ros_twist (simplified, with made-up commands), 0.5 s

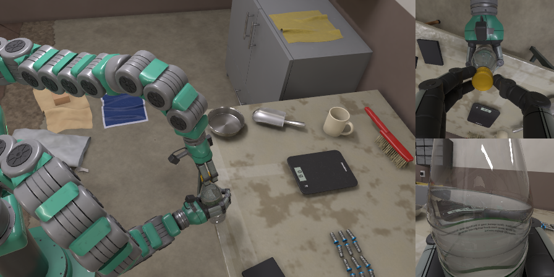R 723 -357 112, 98 10 15, 7 -98 17, 0, tips 0 -5 141, 12 5 143, -12 5 143. L 652 -341 227, 18 -16 -97, -2 99 -16, 21, tips 0 18 145, 12 -19 146, -12 -21 146. Camera 344 -881 1078, 33 58 -75, 90 -43 6

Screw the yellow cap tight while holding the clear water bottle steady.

right_twist: {linear: {x: 0.000, y: 0.000, z: 0.000}, angular: {x: 0.00, y: 0.00, z: 0.00}}
right_gripper: {position: 0.000}
right_thumb: {thumb_x: 0.000, thumb_y: 0.000, thumb_z: 0.000}
right_index: {index_x: 0.000, index_y: 0.000, index_z: 0.000}
right_middle: {middle_x: 0.000, middle_y: 0.000, middle_z: 0.000}
left_twist: {linear: {x: 0.004, y: 0.001, z: -0.001}, angular: {x: 0.35, y: -0.31, z: -1.95}}
left_gripper: {position: 0.007}
left_thumb: {thumb_x: 0.000, thumb_y: 0.000, thumb_z: 0.000}
left_index: {index_x: 0.000, index_y: 0.000, index_z: 0.000}
left_middle: {middle_x: 0.000, middle_y: 0.000, middle_z: 0.000}
